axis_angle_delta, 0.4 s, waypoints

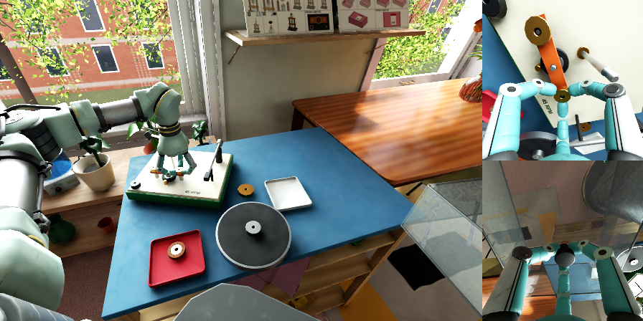R 398 -333 302, 0 0 -100, 0 100 0, 15, tips 0 -13 144, 14 10 144, -13 10 145. L 497 427 79, 0 0 -100, 87 50 0, 22, tips 0 18 133, 16 -9 134, -17 -9 133. Base. Head 24 38. Camera 104 35 533, 72 32 -62, 41 -91 0

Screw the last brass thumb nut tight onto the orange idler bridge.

right position: 0.0 0.0 0.2; gripper: 4.1; thumb: 0.3 2.9 -2.0; index: -4.6 -2.5 -6.2; middle: 4.6 -2.3 -5.3
left position: 0.0 0.0 0.0; rotation: 0.00 0.00 -1.00 60.5; gripper: 0.5; thumb: 0.0 -1.3 -1.0; index: -1.9 1.1 -1.6; middle: 2.0 1.1 -1.5
base: 0.0 0.0 0.0
